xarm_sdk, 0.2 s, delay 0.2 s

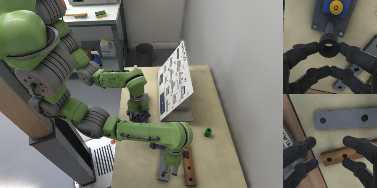R 386 -421 149, 0 0 -100, 58 82 0, 37, tips 18 -27 147, 18 26 147, -18 26 147, -18 -26 146. L 331 -177 159, -2 -9 -100, 100 -9 -1, 23, tips 19 17 147, 18 -22 147, -18 -5 141, -18 6 141. Base. Camera 219 -643 927, 17 61 -77, 94 -33 -5
right.set_servo_cartesian([386.3, -421.1, 149.2, -180.0, 0.0, 144.9])
right.set_gripper_position(249)
right.move_thumb(18.4, -26.5, 146.8)
right.move_index(18.4, 26.4, 146.8)
right.move_middle(-18.4, 26.3, 146.6)
right.move_ring(-18.4, -26.2, 146.5)
left.set_servo_cartesian([331.1, -176.5, 159.2, -179.5, 5.0, 84.7])
left.set_gripper_position(155)
left.move_thumb(18.9, 17.5, 146.6)
left.move_index(18.4, -21.6, 146.6)
left.move_middle(-18.4, -4.7, 141.3)
left.move_ring(-18.4, 6.0, 141.2)
base.move(0.0, 0.0, 0.0)

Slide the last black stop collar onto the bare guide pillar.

right.set_servo_cartesian([386.2, -421.1, 149.3, -180.0, 0.1, 144.9])
right.set_gripper_position(247)
right.move_thumb(18.4, -26.4, 146.8)
right.move_index(18.4, 26.8, 146.9)
right.move_middle(-18.4, 25.9, 146.7)
right.move_ring(-18.4, -26.3, 146.4)
left.set_servo_cartesian([331.7, -175.4, 147.8, -179.5, 4.9, 84.7])
left.set_gripper_position(57)
left.move_thumb(18.8, -3.7, 137.5)
left.move_index(18.4, 9.6, 132.4)
left.move_middle(-18.4, 9.1, 133.8)
left.move_ring(-18.4, -8.1, 133.8)
base.move(-0.2, 0.0, 0.0)
